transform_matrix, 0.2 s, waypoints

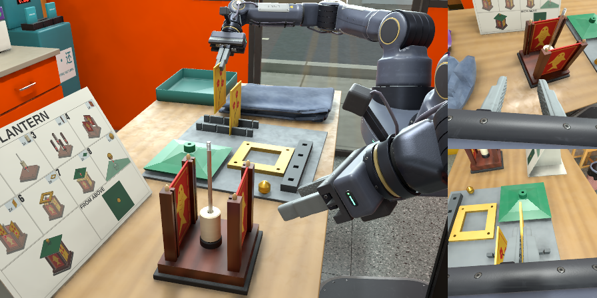R 570 -302 218, 22 79 -58, 96 -27 0, 3. L 411 521 270, 66 -43 -62, -54 -84 0, 44. Base. Camera 480 995 582, 5 -89 -45, -100 -6 -1
right matrix: 0.155 0.963 0.220 0.570 0.555 -0.269 0.787 -0.302 0.817 0.000 -0.577 0.218; gripper: 0.003
left matrix: 0.518 -0.541 0.662 0.411 -0.332 -0.841 -0.427 0.521 0.788 0.002 -0.616 0.270; gripper: 0.044
base: 0.000 0.000 0.000

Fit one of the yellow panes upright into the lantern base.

right matrix: 0.163 0.959 0.230 0.570 0.553 -0.282 0.784 -0.293 0.817 -0.001 -0.577 0.265; gripper: 0.000
left matrix: 0.518 -0.541 0.662 0.411 -0.332 -0.841 -0.428 0.521 0.788 0.002 -0.615 0.270
